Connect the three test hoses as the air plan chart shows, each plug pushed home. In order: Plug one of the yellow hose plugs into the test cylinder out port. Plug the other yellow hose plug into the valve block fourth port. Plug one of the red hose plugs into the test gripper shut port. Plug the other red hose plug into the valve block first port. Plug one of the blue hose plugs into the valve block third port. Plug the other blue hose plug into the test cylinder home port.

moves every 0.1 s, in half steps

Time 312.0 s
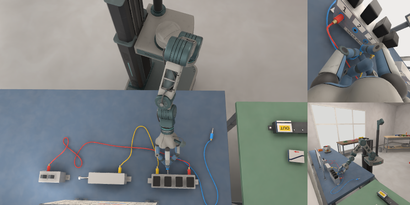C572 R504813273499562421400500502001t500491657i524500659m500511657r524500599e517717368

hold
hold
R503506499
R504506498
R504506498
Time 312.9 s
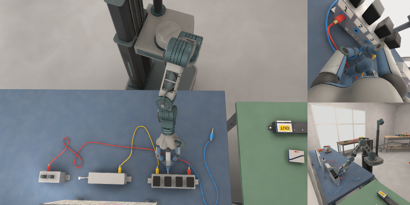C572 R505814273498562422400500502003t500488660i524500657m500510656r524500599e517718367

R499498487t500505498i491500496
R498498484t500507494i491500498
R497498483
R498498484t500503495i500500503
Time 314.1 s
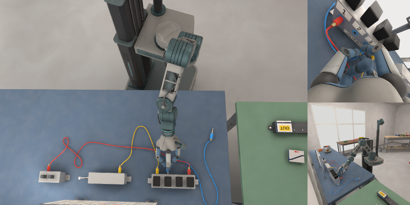C572 R505813271499562421400500502003t500493658i523500660m500514658r524500599e517718367

R497504493t500495498i505500498
Rt500494497i506500498
Rt500497497i502500497
R501498498t500502498i497500498
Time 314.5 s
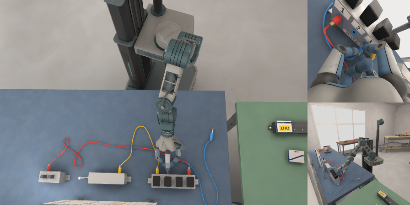C572 R504813271498562422400500502005t500486656i527500657m500509655r524500599e517718366

R502492504t500507500i495500500
R501490506
hold
Ri499500501
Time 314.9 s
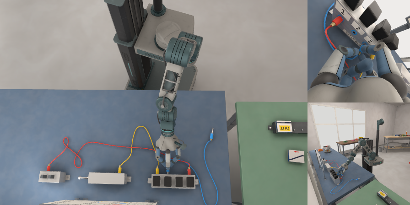C572 R504812271499562422400500502004t500488657i523500657m500511657r524500599e517718367

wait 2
Rt500507498i504500500m500494499
Rt500510497i506500499m500491498
R499498502t500513496m500488497
Rt500514494i501500500m500484494
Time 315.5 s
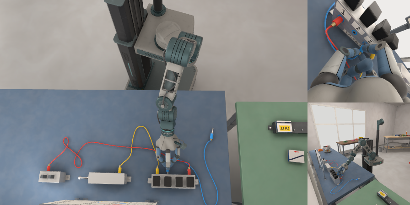C572 R504812272499562422400500502003t500490659i527500657m500512659r524500599e517717368

Rt500515491i498500500m500481490
Rt500515489m500479488
hold
hold
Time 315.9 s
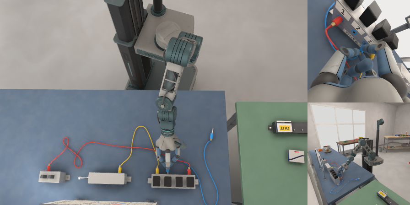C572 R504812271498562422400500502001t500491658i526500657m500511659r524500599e517717368

Rt500502499m500496496
Rt500503498m500497496
Rt500505497
Rt500508495m500493494
R500498500t500510495m500488492
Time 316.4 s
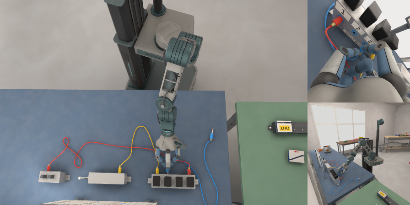C572 R504812271499562422400500502003t500490657i525500657m500512658r524500599e517717367

R498498492t500511494m500484490
R498498484
R499496477t500501500m500494499
R499494470t500502500m500490499
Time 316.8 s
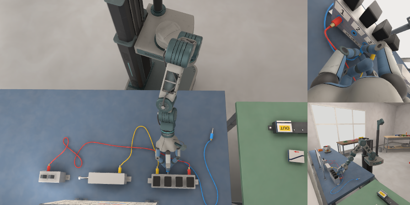C572 R504813270499563423400500502002t500490657i525500657m500512657r524500599e517718366

R499494463m500489499
R500496461t500506498m500487497
R500496471t500509496m500484494
Rt500513493m500483490
